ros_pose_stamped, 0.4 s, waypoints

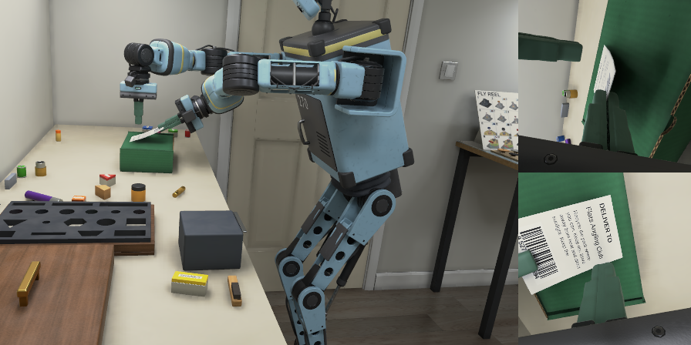R 641 -113 132, -1 0 -100, 100 -7 -1, 0. L 566 -79 119, 87 -6 -49, -49 3 -87, 0. Base. Camera 630 1442 434, -24 -93 -28, -97 23 9
right_pose: {position: {x: 0.6408, y: -0.1130, z: 0.1316}, orientation: {x: -0.733, y: -0.681, z: 0.001, w: 0.004}}
right_gripper: {position: 0.0000}
left_pose: {position: {x: 0.5658, y: -0.0794, z: 0.1192}, orientation: {x: -0.590, y: 0.632, z: -0.368, w: 0.342}}
left_gripper: {position: 0.0001}
base: {forward: 0.0000, left: 0.0000, turn_left: 0.000}

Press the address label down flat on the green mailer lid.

right_pose: {position: {x: 0.6444, y: -0.0844, z: 0.0940}, orientation: {x: -0.733, y: -0.680, z: 0.001, w: 0.003}}
left_pose: {position: {x: 0.5603, y: -0.0782, z: 0.0944}, orientation: {x: -0.590, y: 0.632, z: -0.368, w: 0.342}}
left_gripper: {position: 0.0000}
base: {forward: 0.0001, left: 0.0000, turn_left: -0.001}
